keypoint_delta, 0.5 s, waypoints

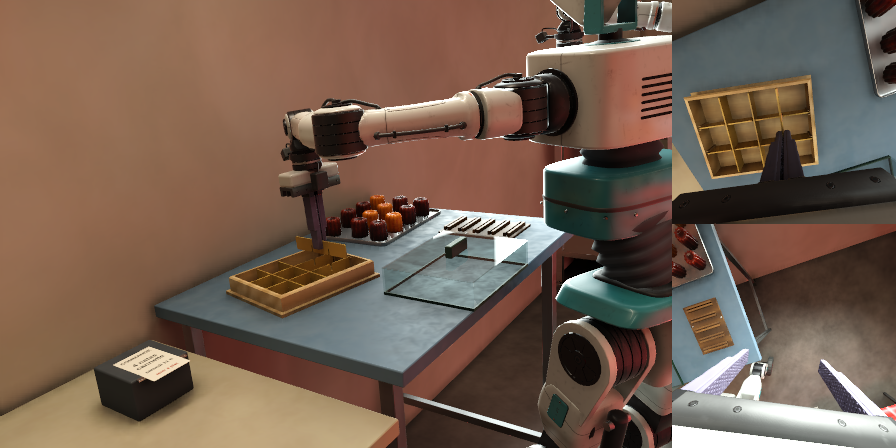R 589 252 1707, 0 100 0, 89 0 45, 128. L -78 427 1342, 5 100 -5, 76 -1 65, 1. Base. Camera 508, -3 28 96, 99 10 0

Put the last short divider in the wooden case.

L502506500493499497500499503 B500500500
